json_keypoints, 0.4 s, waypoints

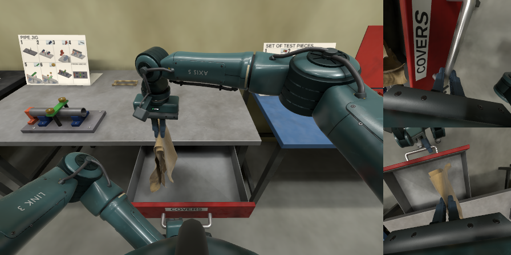R 480 97 990, 1 7 -100, 1 100 7, 7. L 309 65 726, 66 19 -73, -74 0 -67, 14. Base. Head 0 41. Camera 114 0 1334, 75 0 -66, 0 -100 0
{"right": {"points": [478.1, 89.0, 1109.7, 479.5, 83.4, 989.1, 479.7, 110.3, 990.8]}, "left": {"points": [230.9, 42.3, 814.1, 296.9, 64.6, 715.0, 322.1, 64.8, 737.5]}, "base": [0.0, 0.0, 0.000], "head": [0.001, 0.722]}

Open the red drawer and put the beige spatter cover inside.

{"right": {"points": [478.0, 87.9, 1111.7, 479.5, 83.0, 991.1, 479.6, 108.7, 992.8]}, "left": {"points": [226.0, 41.0, 812.7, 295.6, 62.7, 716.9, 310.7, 62.7, 729.9]}}
